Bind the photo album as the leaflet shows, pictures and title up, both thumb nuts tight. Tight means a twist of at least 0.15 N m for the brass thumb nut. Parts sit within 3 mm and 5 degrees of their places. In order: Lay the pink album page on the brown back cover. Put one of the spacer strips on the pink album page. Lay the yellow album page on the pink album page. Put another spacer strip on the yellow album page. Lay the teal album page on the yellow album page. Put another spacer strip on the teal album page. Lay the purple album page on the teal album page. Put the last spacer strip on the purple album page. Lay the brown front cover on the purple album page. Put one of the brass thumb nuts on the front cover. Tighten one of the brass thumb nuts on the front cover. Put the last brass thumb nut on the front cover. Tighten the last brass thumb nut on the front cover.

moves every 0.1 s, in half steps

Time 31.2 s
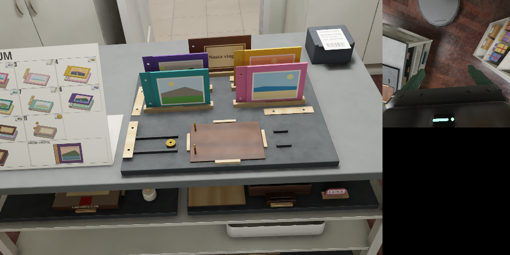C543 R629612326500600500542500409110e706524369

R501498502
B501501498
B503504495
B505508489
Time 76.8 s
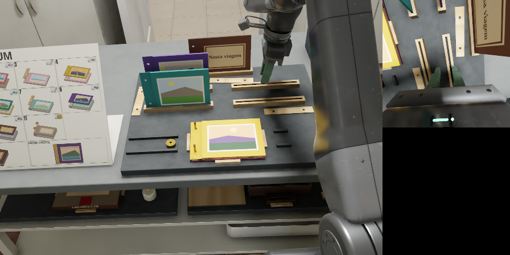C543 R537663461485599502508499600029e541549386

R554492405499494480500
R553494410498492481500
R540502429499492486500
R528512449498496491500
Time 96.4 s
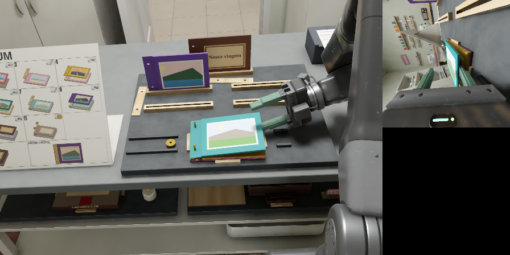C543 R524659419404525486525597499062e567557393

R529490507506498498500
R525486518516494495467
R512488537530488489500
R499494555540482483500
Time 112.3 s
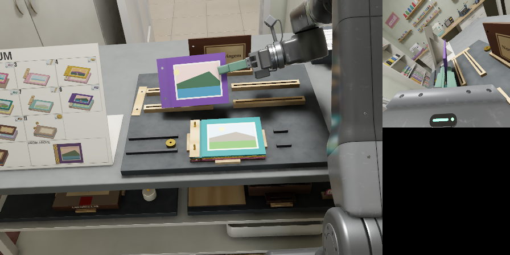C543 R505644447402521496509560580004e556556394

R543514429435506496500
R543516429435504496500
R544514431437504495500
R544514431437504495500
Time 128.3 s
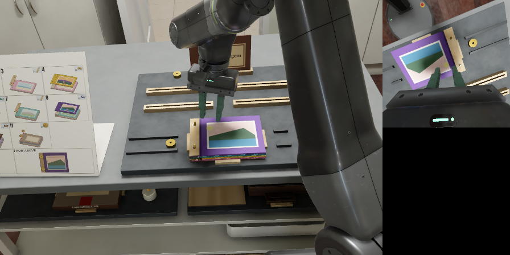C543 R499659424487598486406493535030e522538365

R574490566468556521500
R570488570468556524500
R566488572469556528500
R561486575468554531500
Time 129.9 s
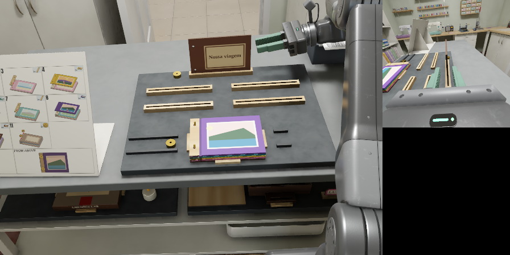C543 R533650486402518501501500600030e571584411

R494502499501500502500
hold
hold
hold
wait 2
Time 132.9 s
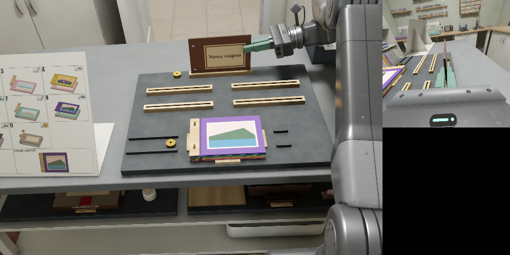C543 R524651487402518501502503600004e567584411

R500468497
R499458496500500500500
R500454487493500501500
R499458473484500500500
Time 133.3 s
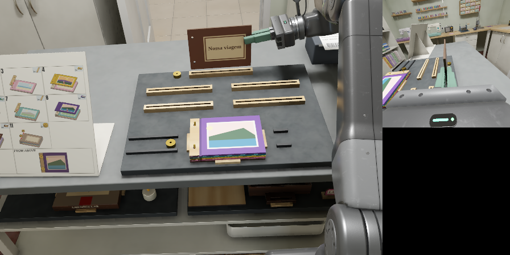C543 R524643485402518501502507600004e566579409

R500474449468504498500
R498492424451506496500
R497506404439506498500
R498514393432504496500
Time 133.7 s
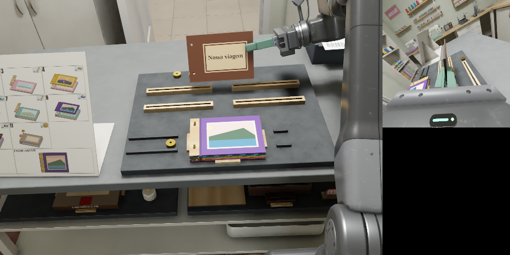C543 R523642468402519498507543590004e566568402

R499516390429504496500
R499516390428506494500
R500518389428506494500
R499516388428504494500
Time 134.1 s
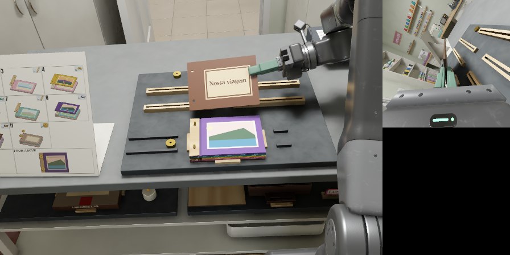C543 R523646445402520493513583555004e565559395

R497516389428504494500
R497518392430504493500
R498520406439502495500
R499522426452502495500
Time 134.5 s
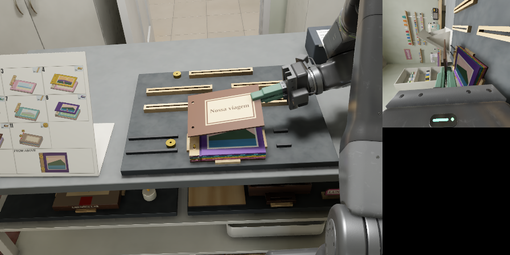C543 R522650424403518487517598510004e566555391

R499524454469500497500
R498522476486500499500
R500518490
R500510497
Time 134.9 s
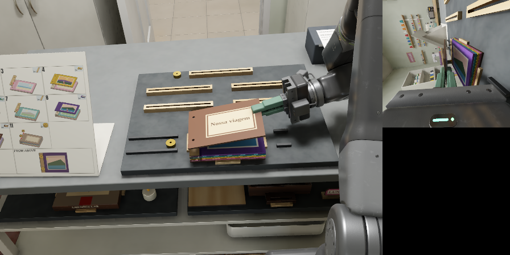C543 R522655419403518485518598500004e566557393

R499504498500500500500
hold
R500500497
hold
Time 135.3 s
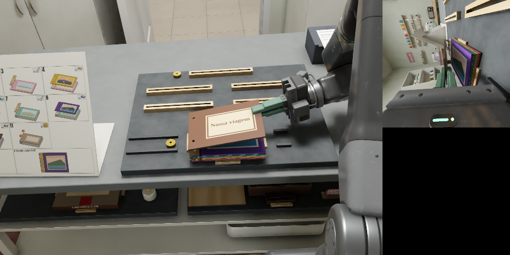C543 R522655419403518485518598500004e566557393

hold
R499498498
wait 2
R499500498
R499502498
R500506500
R502508499
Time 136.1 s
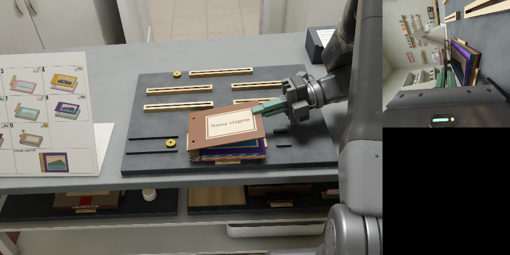C543 R522656419403518485518598500004e566558394

R500510497
R499508498
R499506498499500498500
R499504498
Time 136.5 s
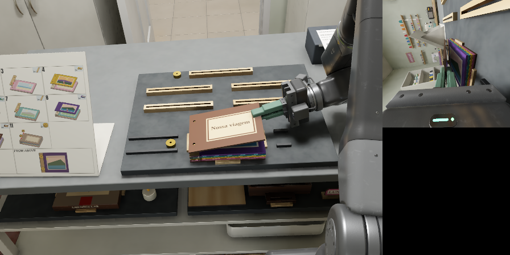C543 R522658419403518485519598499004e567559395

R497502497500500497500
hold
R500498497500500500500
hold
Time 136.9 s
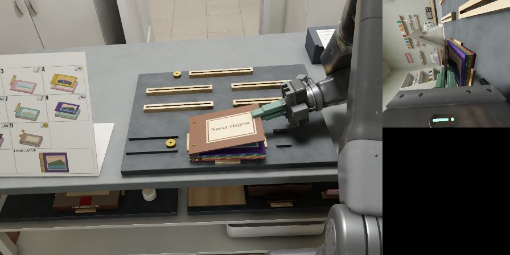C543 R522658419403520485520598499004e566559395

hold
R499498498
R499498498500500500540
R499498498500500500540
R499498498500500500540
R499498498500500500540
R500498497501500502540
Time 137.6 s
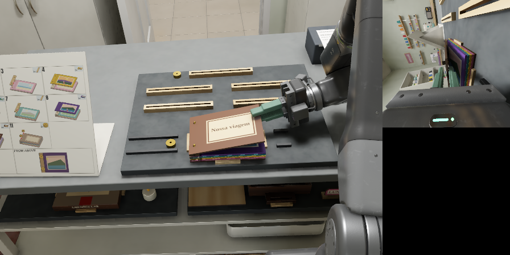C543 R522658419403520485520598499023e566559395

R500500497501500502523
R500500497500500500500
hold
R499498498
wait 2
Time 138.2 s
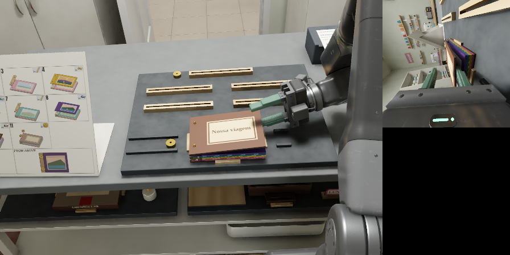C543 R522658419403520485520598499046e566559395

hold
R504498499
R512498498
R522496498
R527492499
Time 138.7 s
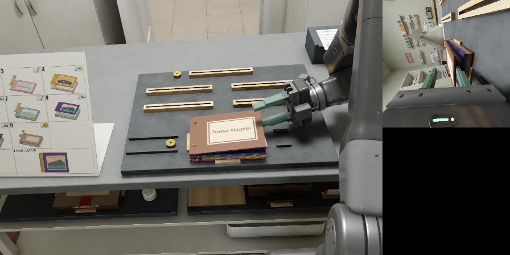C543 R525658419403520485520598499046e568559395

R524486504510494500500
R514482511523484497497
R490482523539470494500
R469484535556460493500
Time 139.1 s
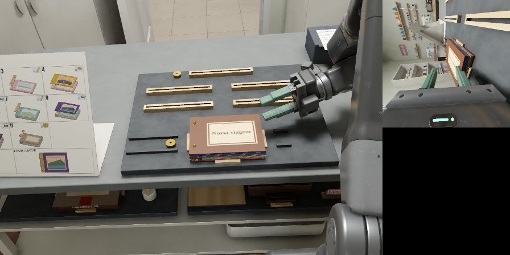C543 R528655422406525477521596518046e567557393

R453488543567450494500
R448492547573444498500
R446496551572438500500
R448498553571436502500
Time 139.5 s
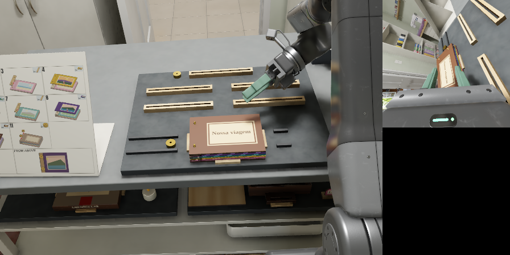C543 R517653433421545459505572570043e553557395

R448498553569436503500
R449500552566434505500
R450502553565430507500
R450502556562428506500
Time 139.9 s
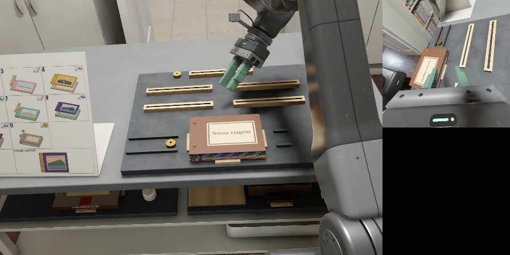C543 R506653445442566452461530587043e539560397

R449504557558426507500
R449506557555424507500
R450508559553422508500
R451506560552420507500
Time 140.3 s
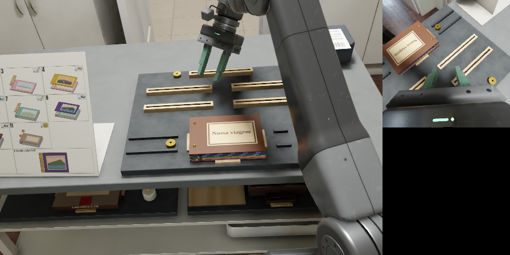C543 R495655459466583457417495556043e526567399

R452510562549420504500
R450510562547418503500
R449512564545416502500
R449512564543416499500
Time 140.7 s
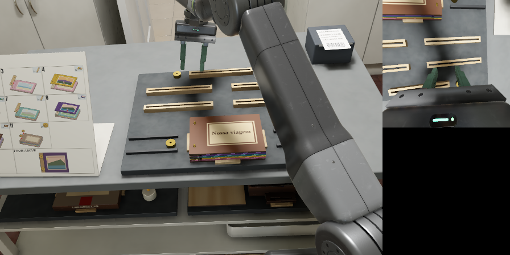C543 R484657473486595474402484493043e514576401

R451514563539418497500
R452518562536422497500
R462524549530438496500
R475526533522456495500
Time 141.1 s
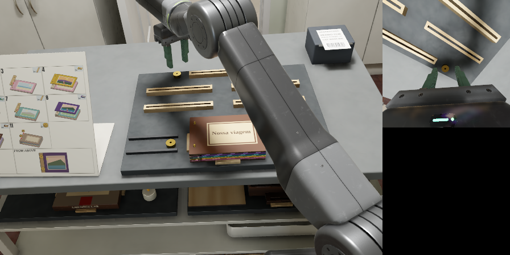C543 R474661486498600495421495439043e504586402

R488520517512476498500
R498516507504492499500
R503508500
hold
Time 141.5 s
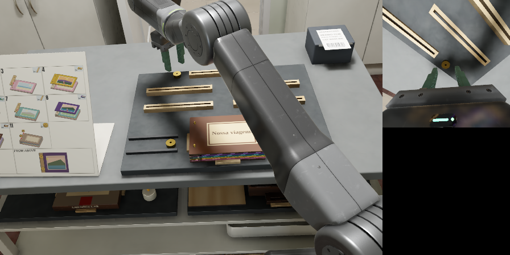C543 R472665489500600500428500430043e502589402

hold
hold
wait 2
R506498498
hold
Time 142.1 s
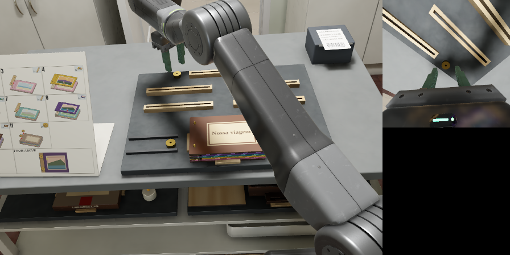C543 R473665488500600500428500431043e502589402

hold
hold
R503506497
R505514496
R507526497
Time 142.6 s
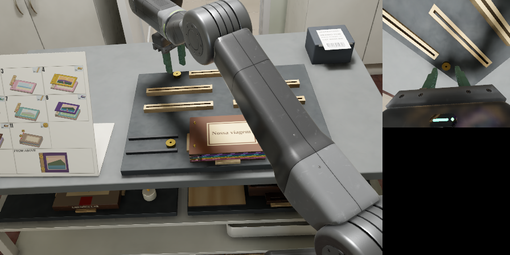C543 R473667488500600500428500431043e502589402

R507532497501500502500
R505528496
R503516497
R502506499
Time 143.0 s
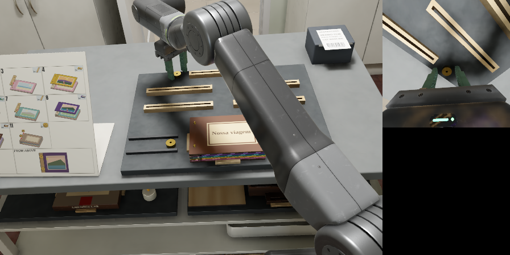C543 R474672488500600500428500431043e502590403

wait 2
R503498497500500500460
R503498497500500500460
R502498499500500500460
hold
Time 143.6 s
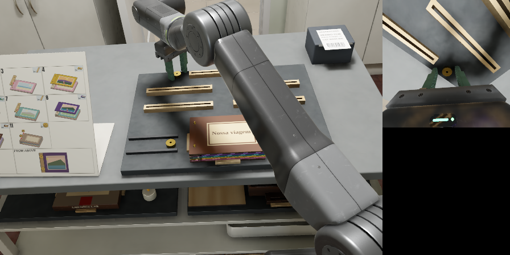C543 R474673488500600500428500431037e502590403

hold
R502498496500500500474
hold
hold
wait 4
